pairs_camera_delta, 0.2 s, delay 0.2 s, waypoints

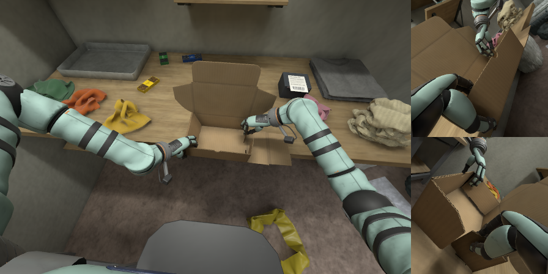R 161 -18 644, -15 43 89, -96 -28 -3, 0, tips 12 34 104, 17 44 106, 1 43 105. L -58 51 608, 26 32 91, -65 75 -8, 40, tips 13 -13 105, 17 -65 105, 4 -67 105. Base. Head 6 49. Camera 1374, -1 -57 -82

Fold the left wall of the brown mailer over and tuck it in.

R: position x=+1 y=+6 z=+10 rotation rx=-0.7 ry=+0.3 rz=-0.2 thumb thumb_x=+4 thumb_y=+25 thumb_z=-13 index index_x=-2 index_y=-21 index_z=-10 middle middle_x=+3 middle_y=-10 middle_z=-5 | L: position x=-3 y=-3 z=+2 rotation rx=-2.5 ry=+1.9 rz=+7.2 grip=+1 thumb thumb_x=+0 thumb_y=+0 thumb_z=+0 index index_x=+0 index_y=+0 index_z=+0 middle middle_x=+0 middle_y=+0 middle_z=+0 | base forward=-1 left=+0 turn_left=+0.0 | head pan=+0.1 tilt=-0.1
